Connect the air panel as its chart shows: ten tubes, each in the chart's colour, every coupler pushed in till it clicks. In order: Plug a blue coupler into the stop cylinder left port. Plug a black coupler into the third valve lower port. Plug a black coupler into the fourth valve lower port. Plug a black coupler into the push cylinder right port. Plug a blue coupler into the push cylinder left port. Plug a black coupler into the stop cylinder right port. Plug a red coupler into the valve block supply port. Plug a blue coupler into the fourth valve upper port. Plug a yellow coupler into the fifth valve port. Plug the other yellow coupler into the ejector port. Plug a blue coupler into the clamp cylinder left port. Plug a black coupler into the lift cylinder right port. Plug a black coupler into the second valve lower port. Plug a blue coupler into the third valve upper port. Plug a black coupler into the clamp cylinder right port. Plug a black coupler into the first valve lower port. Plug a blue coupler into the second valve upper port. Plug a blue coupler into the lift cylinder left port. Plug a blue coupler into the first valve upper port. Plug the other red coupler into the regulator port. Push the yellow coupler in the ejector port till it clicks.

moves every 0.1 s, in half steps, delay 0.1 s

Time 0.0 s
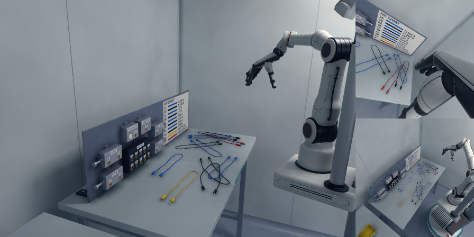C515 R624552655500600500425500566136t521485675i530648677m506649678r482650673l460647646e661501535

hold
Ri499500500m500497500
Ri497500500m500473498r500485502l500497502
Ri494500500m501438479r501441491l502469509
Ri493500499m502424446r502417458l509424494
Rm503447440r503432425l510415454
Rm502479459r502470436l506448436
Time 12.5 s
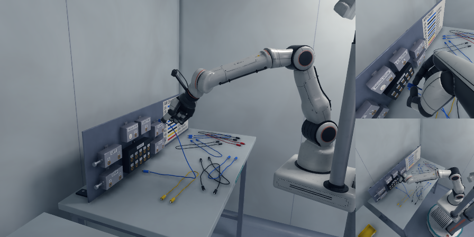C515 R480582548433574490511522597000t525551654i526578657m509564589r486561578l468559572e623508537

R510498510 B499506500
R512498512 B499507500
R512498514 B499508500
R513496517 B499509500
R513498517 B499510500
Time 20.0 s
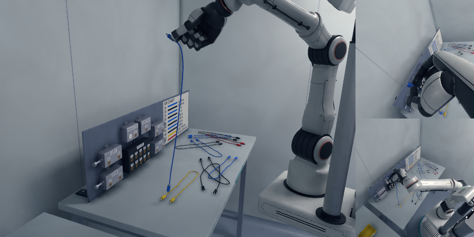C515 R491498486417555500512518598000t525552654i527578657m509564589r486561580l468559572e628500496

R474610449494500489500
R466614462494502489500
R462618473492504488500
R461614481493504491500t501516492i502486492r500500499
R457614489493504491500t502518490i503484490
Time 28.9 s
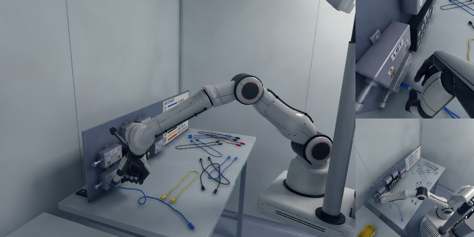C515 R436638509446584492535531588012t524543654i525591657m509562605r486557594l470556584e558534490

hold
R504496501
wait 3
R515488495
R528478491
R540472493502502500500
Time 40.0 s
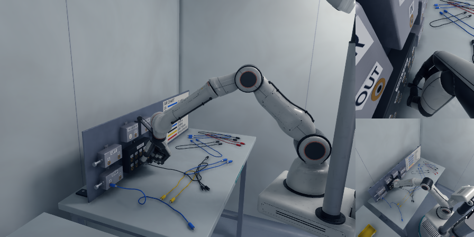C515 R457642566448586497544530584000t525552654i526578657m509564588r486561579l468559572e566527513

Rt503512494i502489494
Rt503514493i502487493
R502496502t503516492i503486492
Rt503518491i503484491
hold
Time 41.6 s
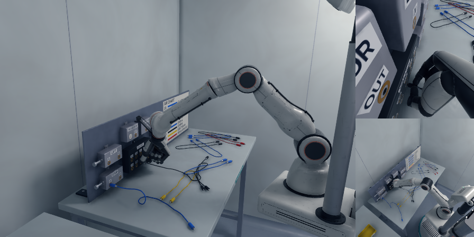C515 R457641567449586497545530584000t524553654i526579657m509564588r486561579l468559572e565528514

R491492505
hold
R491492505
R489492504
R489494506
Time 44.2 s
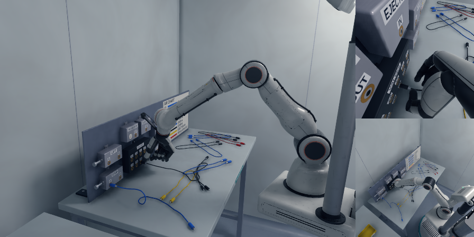C515 R462637566449586497545530584012t524543654i525591656m509563602r486557592l469555584e570523512

hold
Rm500499502
hold
R504496501
hold
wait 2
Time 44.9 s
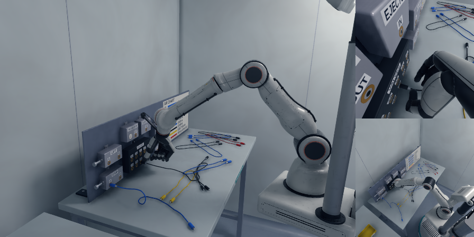C515 R462637566449586497545530584011t524543654i525590656m509561605r486557593l470556584e571523512

R515488495t500494500i499506500
R528478491
R535472488504496501500
R535476488510490502500i500501500
R528486491513484504500
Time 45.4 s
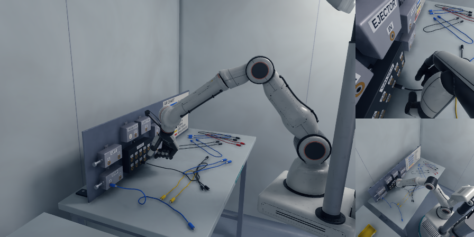C515 R468632564448585498541527587020t524537654i524596656m509561605r486557593l470556584e577517510

R522496492517476505500
R518500491521470506500
R518500487523466506500
R519502485521464506500
R519502485517466505500
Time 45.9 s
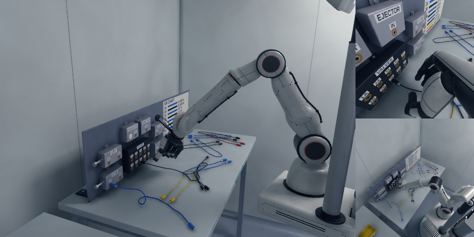C515 R473632560445583498513511599020t524537654i524596656m509561605r486557593l470556584e585512507

R519502485515468505500
R519500485516468503500
R517500485514470502500
R516500489511470504500
R516500491511470504500
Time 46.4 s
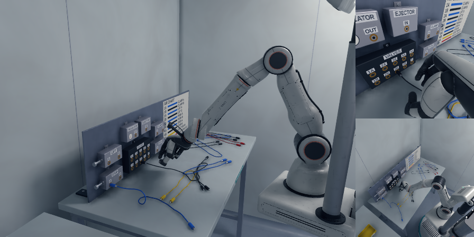C515 R477633556444583493482497598020t524537654i524596656m509561605r486557593l470556584e591509507

R516498489512470502500
R517500487510470502500
R517500485510470502500
R517500485510470500500
R515498486508468499500
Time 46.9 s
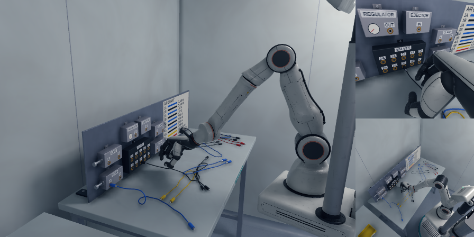C515 R481634552448584486455487588020t524537654i524596656m509561605r486557593l470556584e594508509

R514498488508468501500
R514500488508468501500
R515500486506464499500
R517498485506464499500
R519498485506462499500
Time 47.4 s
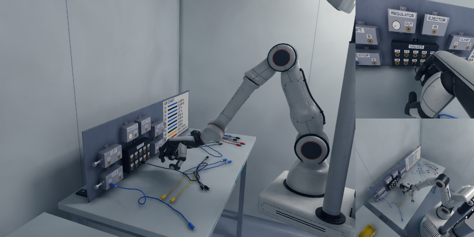C515 R485635547454586477430481569020t524537654i524596656m509561605r486557593l470556584e597507512

R519500483504460499500
R519502483505458497500
R521502481505456497500
R523502482503452494500
R525500482503448492500
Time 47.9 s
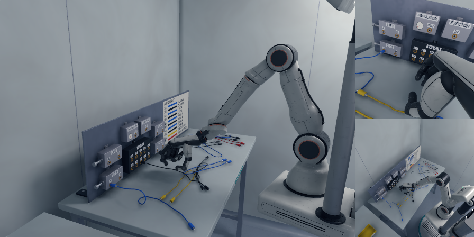C515 R492636541469589466408481534020t524537654i524596656m509561605r486557593l470556584e597508517

R526500480503444492500
R528502480501442492500
R530502481502442490500
R532502481502442488500
R530500481500442490500
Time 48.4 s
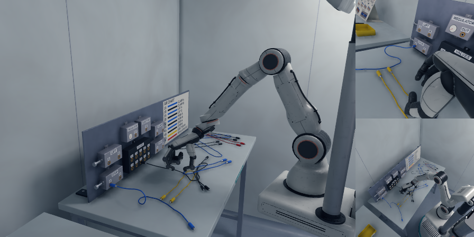C515 R501637536498592461402490482020t524537654i524596656m509561605r486557593l470556584e592513524

R530500481500440490500
R531500483500442490500
R532500481500442490500
R531502483498442489500
R529502483498442489500
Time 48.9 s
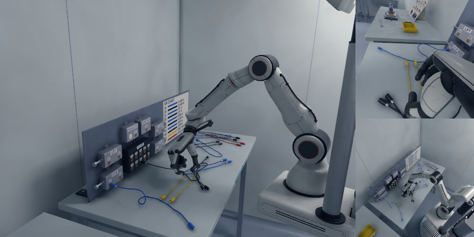C515 R512638531527591468426499433020t524537654i524596656m509561605r486557593l470556584e582520529

R529500483497442491500
R525500482495448491500
R521500485495454493500
R518502489495464493500
R514506492497472495500
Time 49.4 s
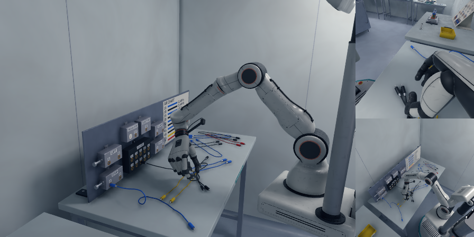C515 R519639528545588483462501407020t524537654i524596656m509561605r486557593l470556584e573527528

R511514496496480497500
R507520497496488497500
R504516499498494498500
R502506498
R502500498
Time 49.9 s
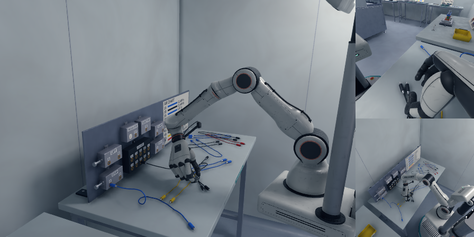C515 R521643528548587487473500404020t524537654i524596656m509561605r486557593l470556584e569531528

hold
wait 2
R521500494
R543506487
R549512484
R543518485
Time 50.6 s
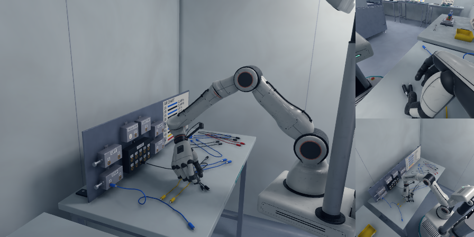C515 R526644526548587487473500404020t524537654i524596656m509561605r486557593l470556584e572527527

R530524489
R519526493
R511524498
R504520499
R502516500
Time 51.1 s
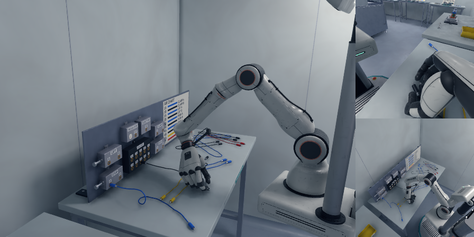C515 R532651524548587486472500404020t524537654i524596656m509561605r486557593l470556584e571528528

R502512500t500504500i500497500
R502506500t501506500i501495500
hold
Ri500496500
R504502499i500496501
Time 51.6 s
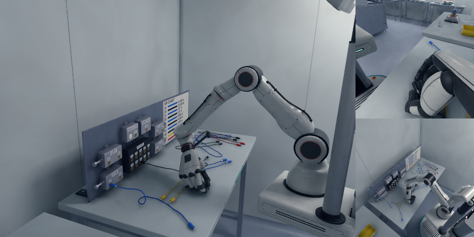C515 R532653524548587487472500404013t525542654i525591656m509561605r486557593l470556584e571529529

Ri500496501
Rt499502501i500496501
Rt499503500i500496500
Rt499504500i500495500
Rt499504500i500495500
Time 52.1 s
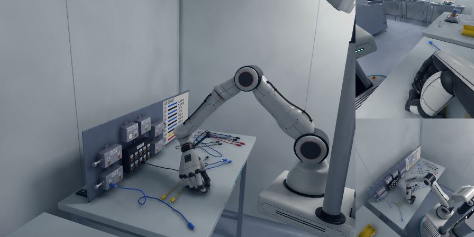C515 R532653524548587487473500404007t525545654i525586656m509561605r486557593l470556584e571529528

Rt499499500i500501500
Rt499502499i500498499m500500499r500500499l500500499
Rt500505498i501495497m500500496r500500496l501500496
Rt500507498i501493497m500499495
Rt500506498m500500495r500500496l501501496
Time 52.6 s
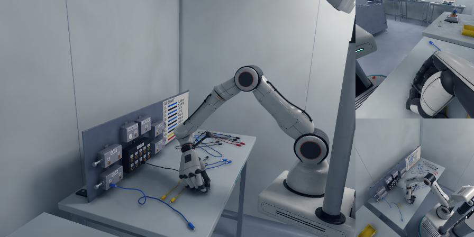C515 R532653524548587487472500404002t525548653i526581655m509561603r486557591l470556582e571529528

Rt500507498i501494498m500500495r500500496l501501496
Rt500505499i501495499m500500495r500501496
Rt500502500i500498500m500500496r500501496l500501497
Rt500502500i500497499m500500496r500501496l500501497
Rt500503499m500500496r500501496l500501497
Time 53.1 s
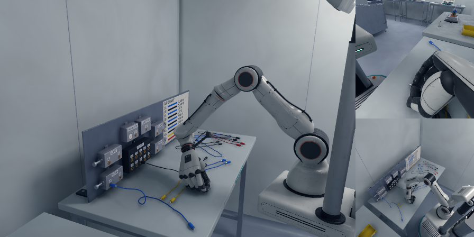C515 R532653524548587487472500404000t525551653i526579655m509561595r486557584l470558576e571529529

Rt501504499i501496498m500501496l500501497
Rt501505498i501495497r499502498
Rm500502498r499502498l500501498
Rt500507498i501493497m500502498
R502498500r500502499
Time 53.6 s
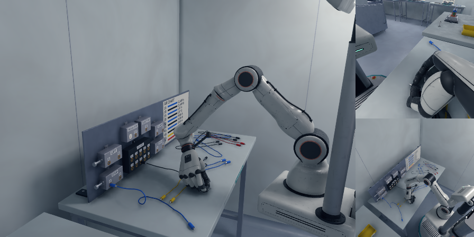C515 R532653524548587487472500404000t525551652i526579655m509563590r486559580l469559573e571529529

hold
Rt501507499i501492497
Rt501506499i501493497
R504494499i501492496
R504486499500502500500t501507498
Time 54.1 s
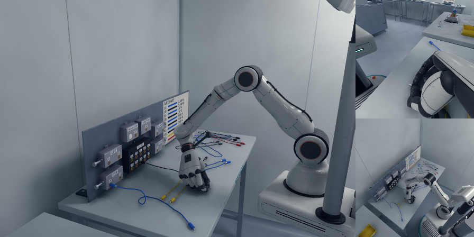C515 R532653524548587487472500404000t525552653i526579656m509564589r486561580l469559572e571528528

R510482502500508500500i501493497
R517488507500518500500t501504498i501496498r499501499
R525494510500530500500t501503499i501496499
R532496512500538500500t501504498
R534496512500540502500t501505498i501495498
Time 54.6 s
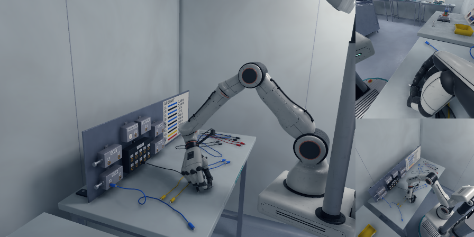C515 R535650525545587479456501410000t525551654i526578657m509564589r485561579l469559572e579523530

R531496511500534502500t501506498i501494497
R521502508500524500500t501507497i501493496
R512512502500514500500t501508497
R506514501t501504498i501496498
Rt501500500i501500500
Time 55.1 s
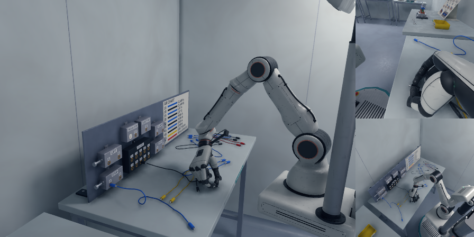C515 R541652526538587468436500423000t525551655i526578657m509564589r485561579l469559572e585520532

R502500500502500500500t500499500i500501500
Rt500498500i500502500
Rt499497500i499503500
Rt500496500i500503500
Rt500495500i499507500m500498506r500498505l501498505
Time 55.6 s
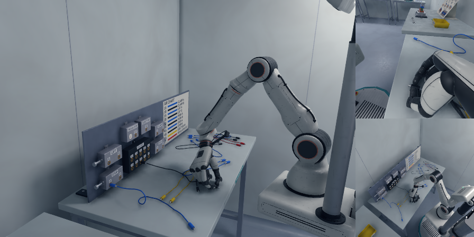C515 R541653527538587469436500423002t525549655i526581657m509564589r485561579l469559572e585520532

Rt500497500i499506500m500497510
Rm500497511r500497509l501497508
Rm499500509r500499506l500499505
R500498500m499501506r500501505l500500504
R498498502t500501500m500501503r500500503l501500502
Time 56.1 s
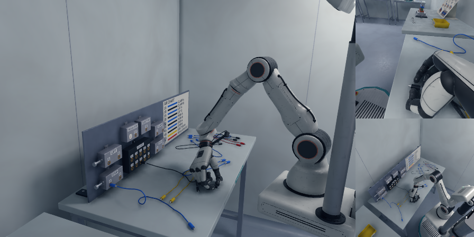C515 R541653527538587469436500423008t525545655i525588657m509561602r485558589l469556581e585520532

R495498505m500501502r500500503l501500502
R492500509l501500502
R493502507m500500501r500499502l501500502
R498504502
R502502500t499505500i500495500r500499501l500499501
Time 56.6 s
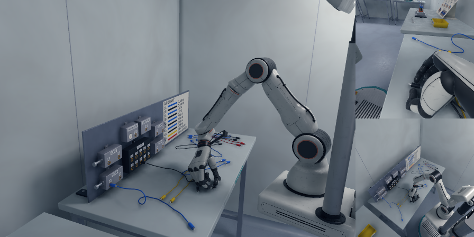C515 R539653528538587468436500423007t525546654i525588657m509562605r486558593l470556584e584521533

hold
R502502500i500495500
Rt500502500i501495500
Rt500502500i501495500
Rt500502500i499500500
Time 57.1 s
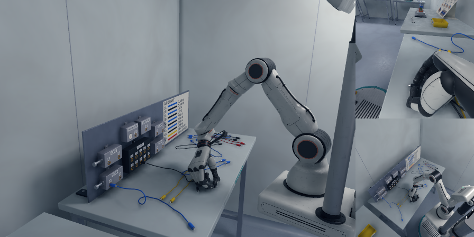C515 R539653528538587469436501423000t525551654i526581657m509562605r486557594l469555585e584521533

Rt500502499i500497498r500500499l501500499
Rt500505498i501494497m500500496r500500496l501501497
Rt500508497i502490496l501501496
Rt500508497m500500495r500500496l501501496
Rm500500495r500500496l501501496
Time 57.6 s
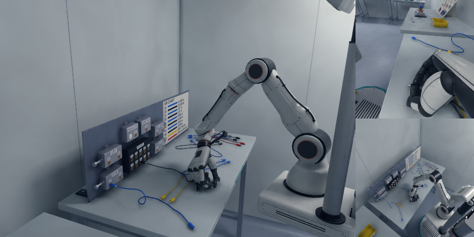C515 R539653528538587469436501423000t525552654i526579656m509562601r486557590l470556581e584521533

Rr500501496
Rt500509496m500500496r500501496l500501497
Ri501492496m500500496r500501496l500501497
hold
Rm500500496r500501496l500501497
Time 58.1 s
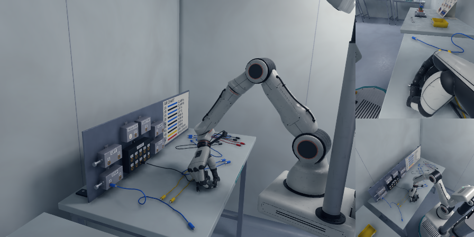C515 R539653528538587469436501423000t525552654i526579656m509562594r486558584l470558576e584521533

hold
Rt500507497i501493497r500501499
Rt499502499i500500499m500500503r500500504l501499502
Rt499496500i499506500m500500511r500499506l501497507
Rt499494501i499508501m500500509r500498511l500498506
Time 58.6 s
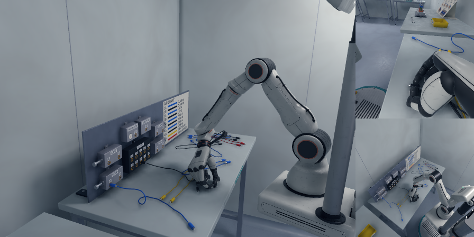C515 R539653528538587469436501423000t525551654i526580656m509562593r486559583l470558575e583521533

Rt499493501i499508501
Rt499494501i499506501m499500503r500500506l500500502
Ri499505501m499500503l500500502
Rt499497501m500500503l500500502
R502500500m500500503l500500502
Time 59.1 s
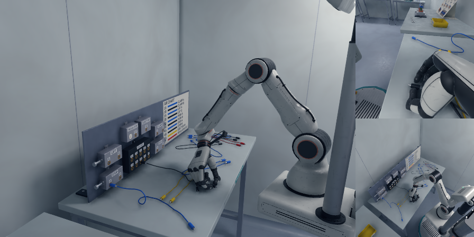C515 R539653528538587469436500423008t525545654i525588656m509561603r486557594l469556581e584521533

R500496500l501500502
R498496502t499500501l501499502
R495498505t500504499i500497499m500501498r500500498l501499500
R495500507t501507498i501494498m500499495r500500496l500500496
R497502504t500501500i500498500m500500501r499500500l500500501
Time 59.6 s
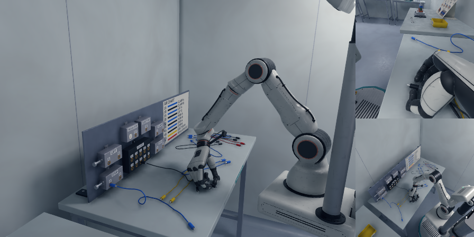C515 R537653529538587469436500423008t524546654i525589656m509562604r486557593l470555583e583522534

Rt500502501i500496501
R502502500i500496501
Rt500502500r500500501
Rt500503500i501495500
Rt499503500i500495500
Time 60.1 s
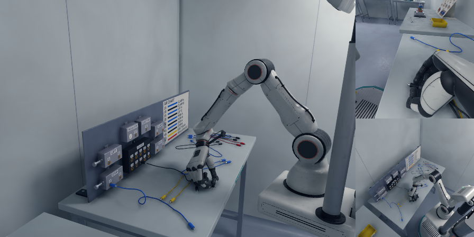C515 R537653530538587469436500423001t525549654i525583657m509561605r486557594l470555585e583522534

Rt499503500i500495500
Rt499501499i500498499m500501500r500500499
Rt500505498i501495497m500500497r500500497l501500497
Rt500508497i501492496m500499495r500500496l501501496
Rt501509497i502491496m500500495r500500496
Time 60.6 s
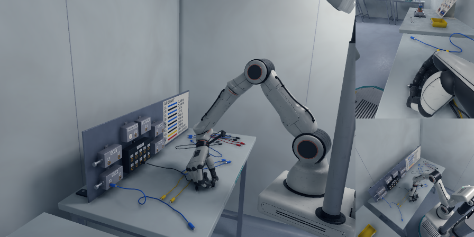C515 R537653530538587469436500423000t525551654i526579656m509562604r486557592l470556583e583522534

R502500498t500508497m500500495r500500496l501501496
Rm500500495r500500496
Rt500509496m500500496r500501496l501501497
Rm500500496r500501496l500501497
Rm500500496r500501496l500501497
